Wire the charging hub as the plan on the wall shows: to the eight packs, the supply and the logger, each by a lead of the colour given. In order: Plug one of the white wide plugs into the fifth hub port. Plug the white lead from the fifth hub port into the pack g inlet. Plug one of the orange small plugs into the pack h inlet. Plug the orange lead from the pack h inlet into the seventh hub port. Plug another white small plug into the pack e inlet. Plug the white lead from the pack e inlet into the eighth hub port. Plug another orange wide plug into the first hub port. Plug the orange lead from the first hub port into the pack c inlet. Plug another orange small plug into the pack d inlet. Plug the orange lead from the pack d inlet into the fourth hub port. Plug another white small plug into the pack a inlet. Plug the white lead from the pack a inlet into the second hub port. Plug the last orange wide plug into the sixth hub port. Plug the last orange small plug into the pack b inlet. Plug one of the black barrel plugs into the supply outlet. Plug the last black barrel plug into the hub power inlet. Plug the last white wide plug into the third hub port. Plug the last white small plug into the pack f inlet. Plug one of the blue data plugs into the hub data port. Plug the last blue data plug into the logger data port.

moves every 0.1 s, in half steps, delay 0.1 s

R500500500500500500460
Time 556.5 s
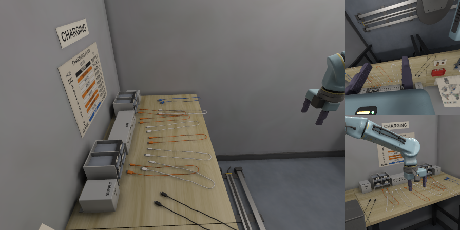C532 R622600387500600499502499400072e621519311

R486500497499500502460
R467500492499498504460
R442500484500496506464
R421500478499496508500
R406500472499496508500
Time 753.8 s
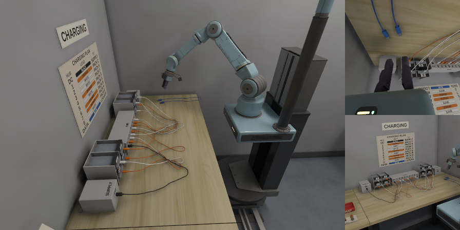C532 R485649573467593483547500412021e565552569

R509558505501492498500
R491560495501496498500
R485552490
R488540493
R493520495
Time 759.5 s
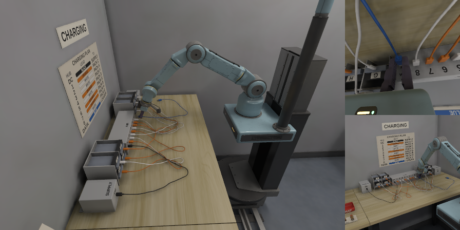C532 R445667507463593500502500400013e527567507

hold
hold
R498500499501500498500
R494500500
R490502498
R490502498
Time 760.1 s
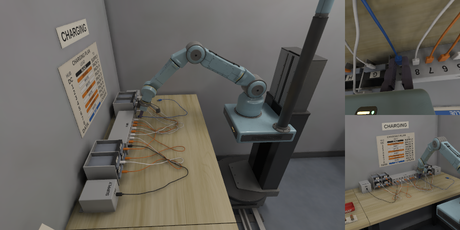C532 R444667507463593500502501400013e526568507

R490500498
R491498501
R491500501
R489500500
R490500498
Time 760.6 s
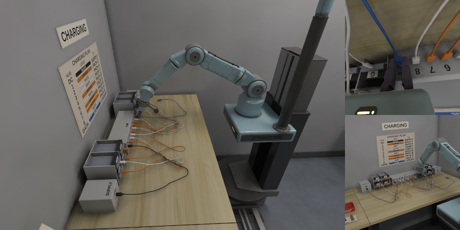C532 R442667507464593500502501400013e525570507

R487500499500500500500
R487500499
R487500499
R485500501
R483500500
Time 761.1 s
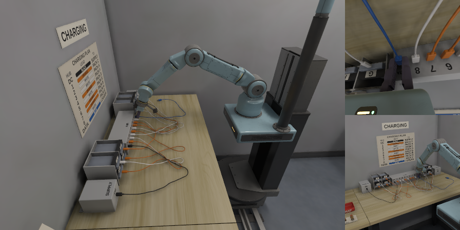C532 R440667507465594500502501400013e524572507

hold
R489500500
R487500499
R485500499
R483500500
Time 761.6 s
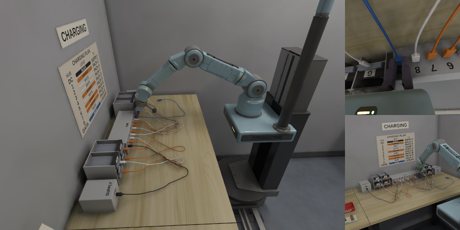C532 R439667507465594500502501400013e524572507

R498502499500500500500
R498502499499500502500
hold
hold
hold
hold
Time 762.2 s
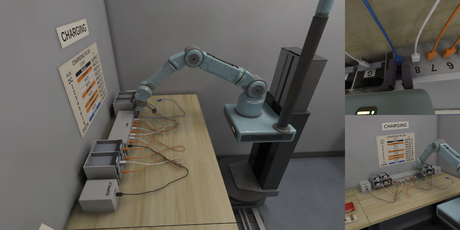C532 R439667507465594500501500400013e524572507

R498500499501498503500
hold
R500500500499500502500
hold
hold
hold
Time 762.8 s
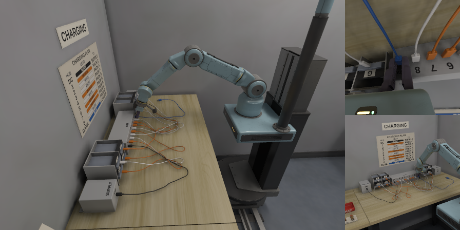C532 R439667507463593500502501400013e524572507

hold
R503500499
hold
hold
R501500498501500498510
R501500496501500498504
R501500496500500500500
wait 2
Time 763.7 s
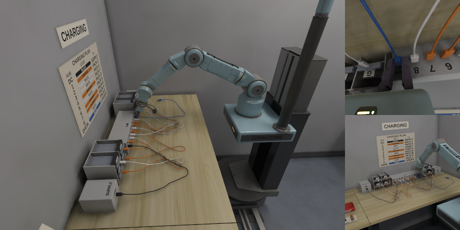C532 R440667506464593500502501400017e524571506

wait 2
R508480501
R515460499
R524440499
R529434503500500500504
R535430515500498500500
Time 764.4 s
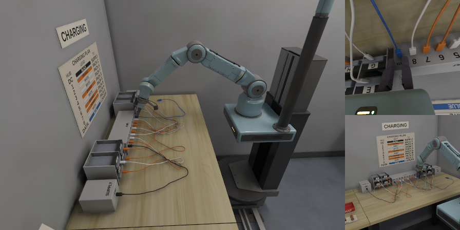C532 R443657506463593500502501400017e530561507

R537440531500494500500
R541464561499488497500
R544488585499484497500
R544500598500484500500
R545502601500482500500
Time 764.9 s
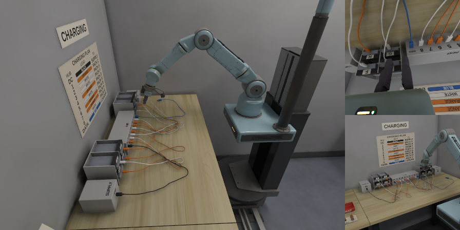C532 R453646519464593497510500400021e538551518

R546500599500482500500
R544500598500482500500
R545500596500482500500
R545502601498482499500
R546502599498482499500
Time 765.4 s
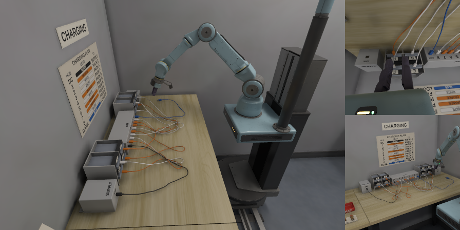C532 R467646548465593490528500404021e550549547

R547500601500482500500
R545500596500484500500
R545502596500484500500
R539514590498484499500
R528528577500484500500
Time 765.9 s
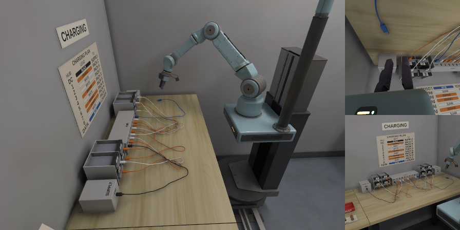C532 R480647575467593484544500410021e561553567

R508548546500490500500
R494562517500496500500
R482568497500498500500
R478566490
R481556488
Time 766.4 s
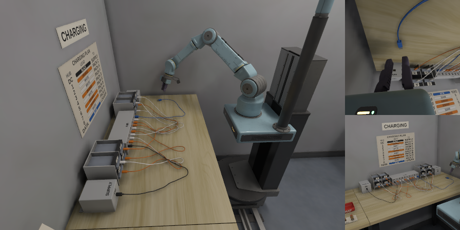C532 R480660583468593481550499413021e558563574

R485544490
R491524495
hold
R500500500
hold
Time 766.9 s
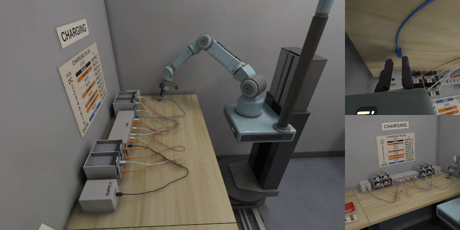C532 R477669581468593481550500413021e553570575

hold
R496504499500506500500
R495510496500510500500
R494518493500508500500
R491522495500506500500
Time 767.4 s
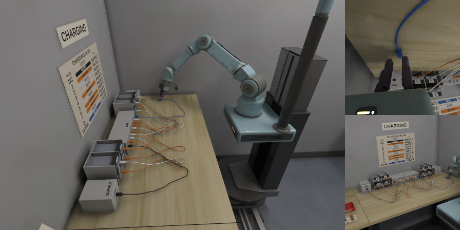C532 R476671580467593483546500411021e552571574

R490524494
R491522495
R496514500
R496504505
R499500504
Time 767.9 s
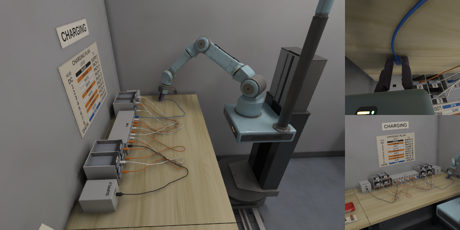C532 R474676579467593483544499410021e549574574

hold
R500500500500500500479
R500500500
hold
hold
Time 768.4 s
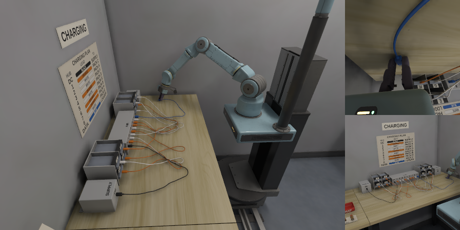C532 R474676580467593483544500410013e549574574

hold
hold
hold
hold
R507480503
R510458506500502500500
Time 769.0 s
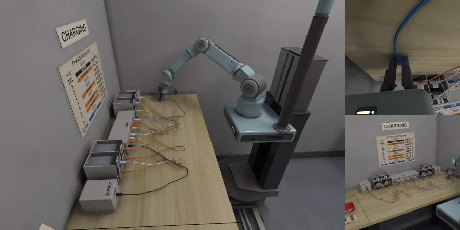C532 R474675580467593483544499410013e550573574

R495448507500512500500
R470456499500522500500
R443472491500528500500
R428488487500532500500
R422500485500534500500
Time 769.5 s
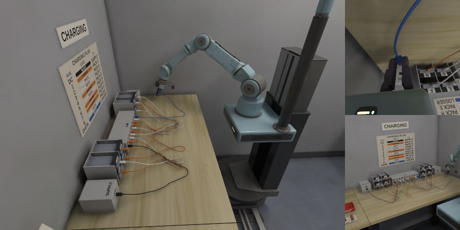C532 R466665580465593489527499404013e548568568

R426502487502534501500
R431502489502528501500
R439502492500518500500
R452504497500510500500
R460506498
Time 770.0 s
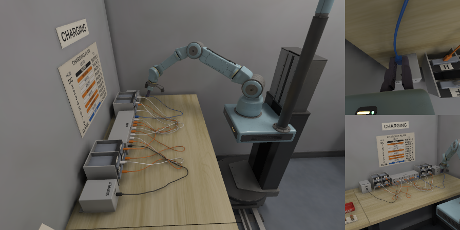C532 R448666577464593498503499400013e533576555

R477504498
hold
hold
hold
hold
R496500500499502502500
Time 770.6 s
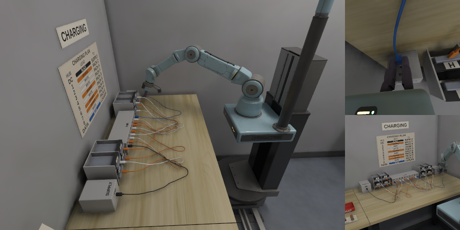C532 R444666577463593499502500400013e530581553

R490500503
R489502502
R489500500
R492500499
R491498501
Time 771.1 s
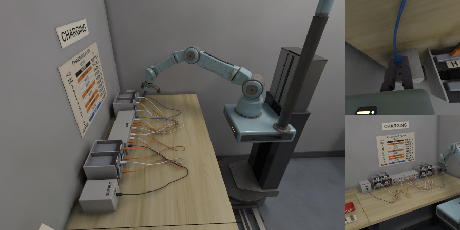C532 R441667577463593499502500400013e529583552

R491500501
R489500500
R489500500
R487500499
R487500499
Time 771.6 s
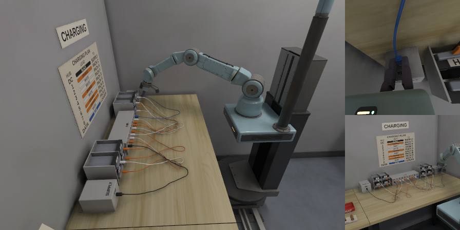C532 R439666577463593499501500400013e528586552

R485500501
R485500501
R485500501
R487500499
R487500499
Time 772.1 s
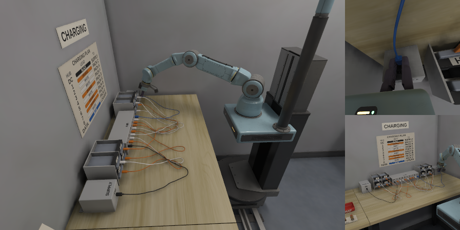C532 R438666577464593499501499400013e527588551

R485500499
R485500501
R497502501500500500500
R498502499501500503500
hold
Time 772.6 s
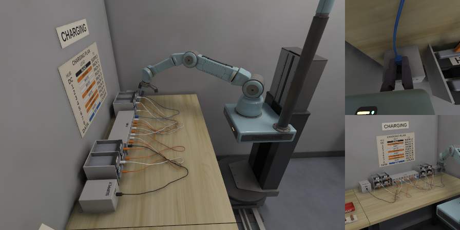C532 R438666577464593499501499400013e527588551

hold
hold
hold
R498500499499498502500
R500500500
hold
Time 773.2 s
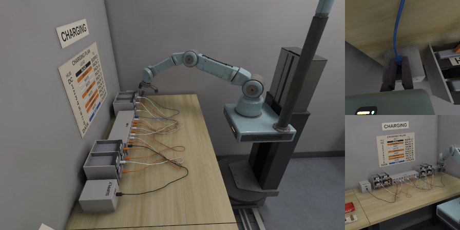C532 R438666577463593499502499400013e527588551

hold
hold
R502500501
hold
hold
R501500498500500500510
R501500496500500500504
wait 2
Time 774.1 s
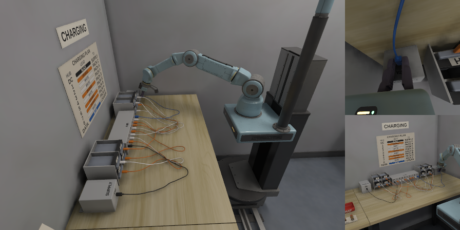C532 R438667577463593499502499400017e527587552

hold
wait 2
R508482501
R517460500
R523440500
R528434500501500498540
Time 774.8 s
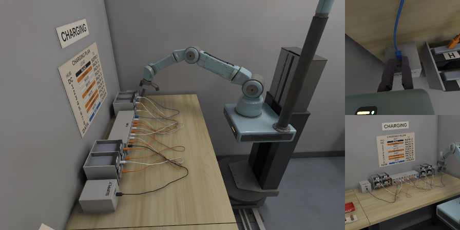C532 R441659577462593499502499400017e530579551

R536428501501500498540
R547428501500500500540
R566432502500500500540
R580440503500500500534
R587446501
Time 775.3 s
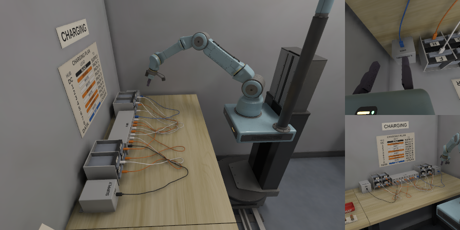C532 R457640577462593499502500400067e544557551

R589448502
R589448502
R581454501
R564466501
R542476501
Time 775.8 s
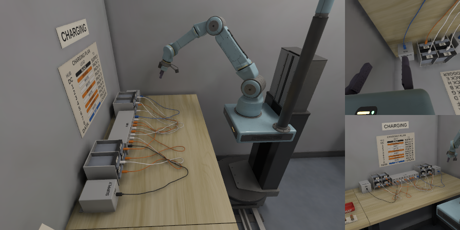C532 R479627577462593500502500400072e563540549

R521490502
hold
hold
R498500499
hold
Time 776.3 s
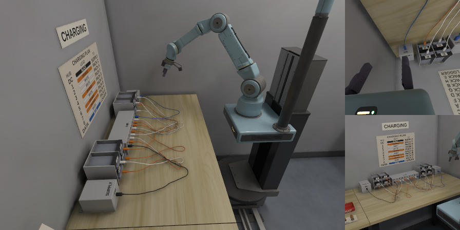C532 R482626577462593499502500400072e565538549

hold
hold
hold
hold
hold
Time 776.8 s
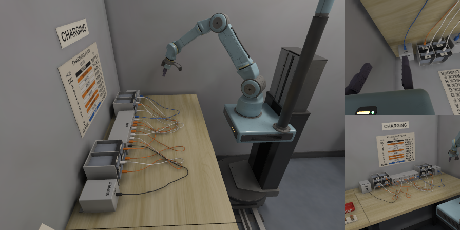C532 R482626577463593499502500400072e565538549

hold
hold
hold
hold
hold
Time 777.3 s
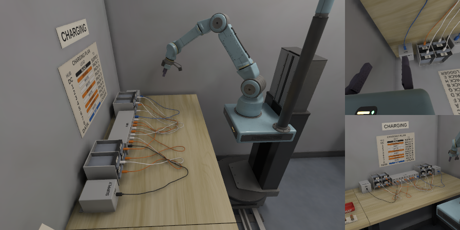C532 R482626577463593499502500400072e565538549

done
